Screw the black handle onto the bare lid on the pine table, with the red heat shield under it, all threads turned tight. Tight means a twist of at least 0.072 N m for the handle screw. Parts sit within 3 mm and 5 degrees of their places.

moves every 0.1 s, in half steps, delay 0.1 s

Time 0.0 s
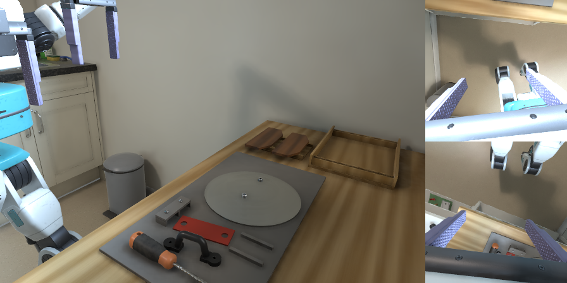C523 R409535370500600500534500594128e370481308 L428521440500600500467500406128e424466514

hold
B500500503
B501500512
B502500525
B503500537
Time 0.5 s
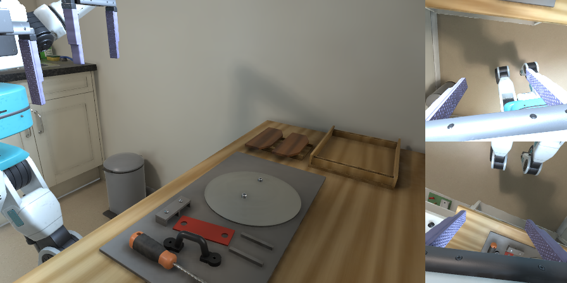C523 R411535373500600500530500595128e375481309 L428521443500600500470500405128e421466517

L500500502 B504500547
R500500502 L500500502 B505500556
L500500502 B505500564
R502500502 B506501570
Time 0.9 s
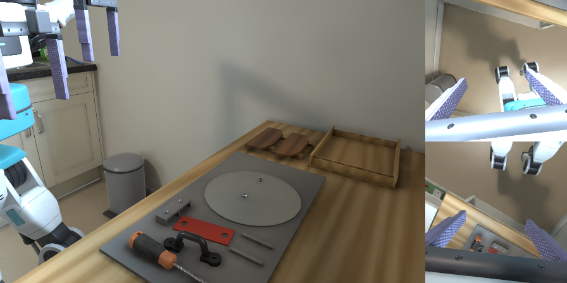C523 R422535386500600500513500599128e396481317 L426521458500600500487500401128e407466530

B506501573
B506500575
B506500574
B506500572
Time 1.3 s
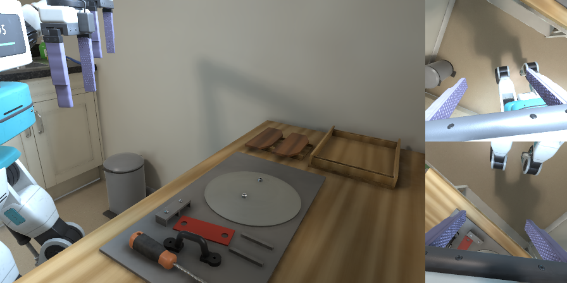C523 R432535407500600500490500600128e423481333 L419521477500600500510500400128e384466543

B506501567
B505501561
B504500553
B503500543
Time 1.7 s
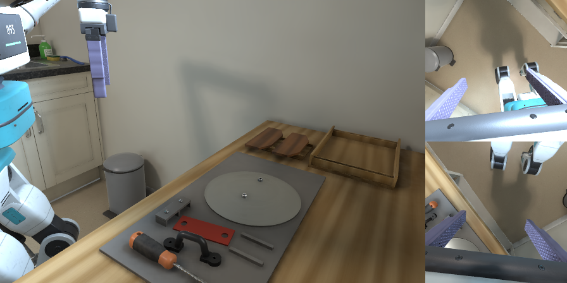C523 R436535425500600500471500596128e441481351 L410521492500600500529500404128e363466549

B503500532
R500500498 B502500521
B501500509
L502500498 B505500501
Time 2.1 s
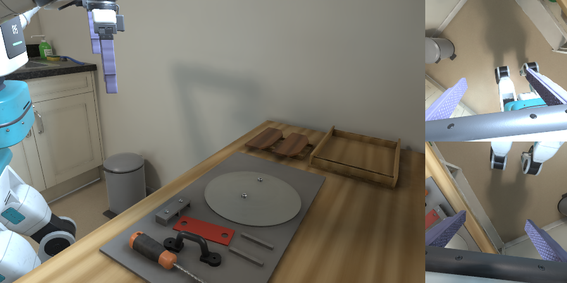C523 R437535432500600500465500594128e447481358 L406521497500600500535500406128e356466551

R500500498 B515500498
B528500499
L504502502 B540500499
B549500498
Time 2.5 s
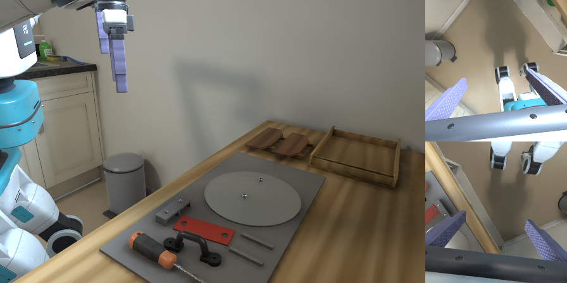C523 R447535435500600500465500594128e457481362 L417521500500600500535500406128e367466554

B556500498
B560500498
B563500498
B563500497
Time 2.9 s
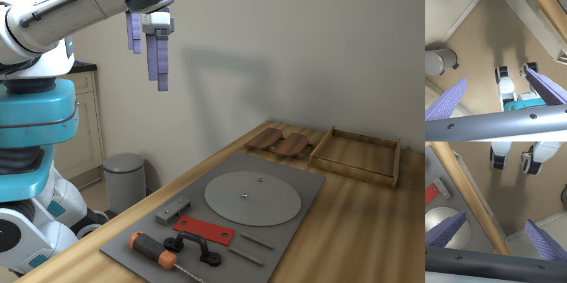C523 R472535444500600500466500594128e482481370 L442521509500600500534500406128e392466563

B561500497
B557500498
B550500499
B541499499
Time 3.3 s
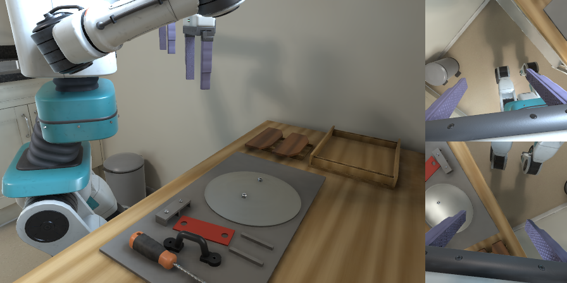C523 R496536452500600500466500594128e505481378 L467521517500600500534500406128e417466572

B531499498
B520500499
B508501499
B501500495
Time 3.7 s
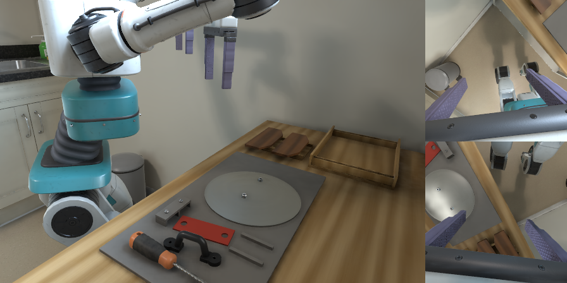C523 R506536455500600500467500594128e514481381 L477521520500600500533500406128e427466575

B499500484
B501500472
B502500460
L502500500 B503500450
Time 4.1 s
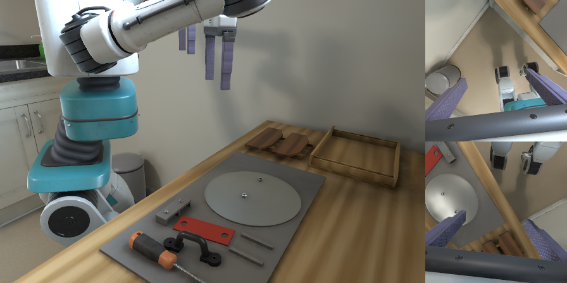C523 R505535447500600500474500597128e508481373 L482521515500600500526500403128e437466574

R500500498 B503500441
R500500498 L502500498 B503500434
R500500498 B503500429
B503500426
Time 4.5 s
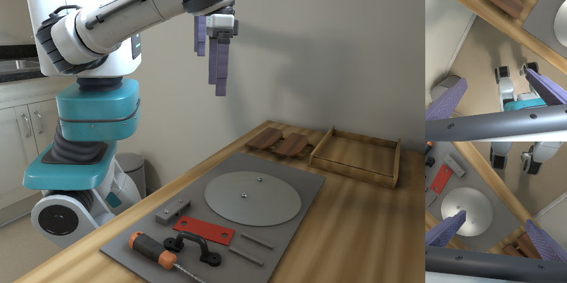C523 R503535429500600500494500600128e492481356 L494521500500600500506500400128e462466566

B503499425
B502499426
B502500429
L498500500 B502500433
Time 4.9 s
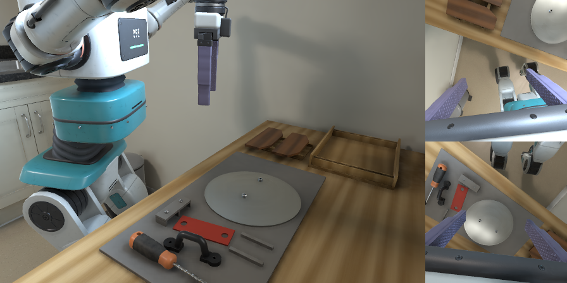C523 R496535408500600500517500599128e468481340 L504521480500600500483500401128e487466552

B503500440
B502500448
B502500458
B501500469
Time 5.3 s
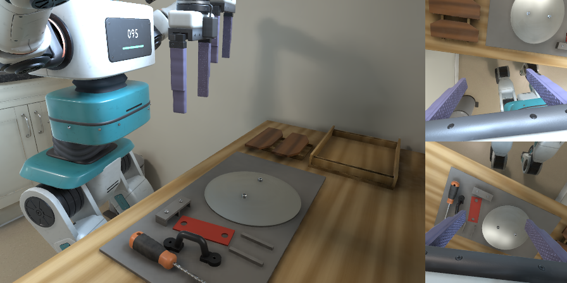C523 R489535395500600500533500594128e450481332 L508521464500600500467500406128e504466538

R500500502 L500500502 B501500481
B500500492
R502500502 L500500502
hold
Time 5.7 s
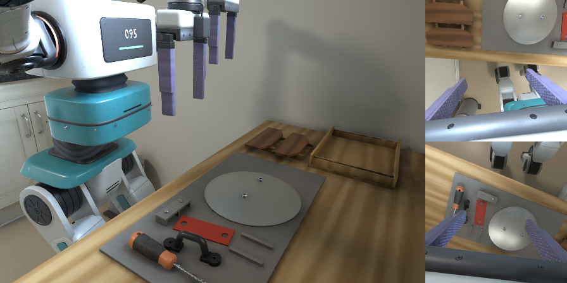C523 R487535393500600500536500593128e446481331 L508521461500600500464500407128e507466535

hold
R500500500
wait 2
R505522490500500500460 L518508507
R511546479500500500460 L537516514
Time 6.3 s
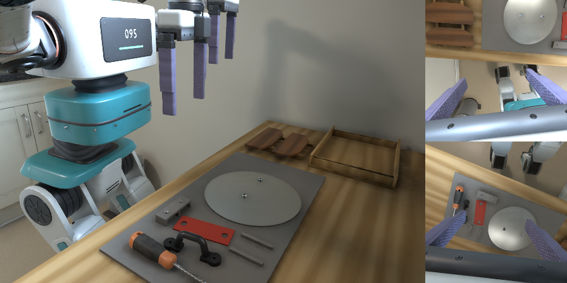C523 R487536393500600500536500593128e446482331 L509521462500600500464500407128e507467536

R516568469500502500460 L555524521
R520584461 L570528526
R522594459500500500460 L578530530
R522596457500500500464e487546481 L578532532
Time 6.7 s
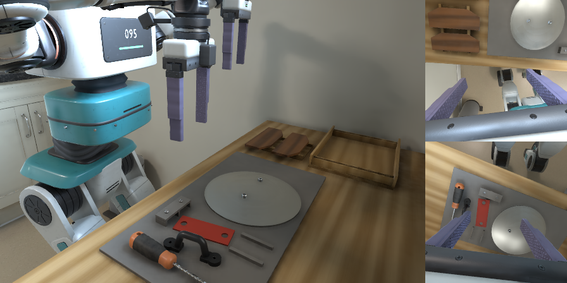C523 R491552386499600500537500593086e444492327 L522526466500600500464500407128e509473540

R522594457500502498500e485542483 L570530528
R520594457e487542487 L559524525
R520594459e491544490 L543516518
R520588461e494536494 L527512511
